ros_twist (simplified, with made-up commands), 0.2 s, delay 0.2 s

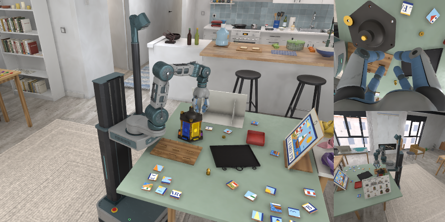R 364 297 1052, -1 0 -100, 96 -27 -1, 39, tips 0 -29 157, 29 0 157, 0 29 157, -29 0 157. Base. Camera 1039 -1070 1801, -51 73 -45, 82 57 0

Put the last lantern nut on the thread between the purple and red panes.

twist: {linear: {x: 0.129, y: 0.118, z: -0.154}, angular: {x: 0.01, y: 0.01, z: 0.63}}
gripper: {position: 0.040}
thumb: {thumb_x: 0.000, thumb_y: 0.000, thumb_z: 0.000}
index: {index_x: 0.000, index_y: 0.000, index_z: 0.000}
middle: {middle_x: 0.000, middle_y: 0.000, middle_z: 0.000}
ring: {ring_x: 0.000, ring_y: 0.000, ring_z: 0.000}
cmd_vel: {linear: {x: 0.000, y: 0.000}, angular: {z: 0.00}}
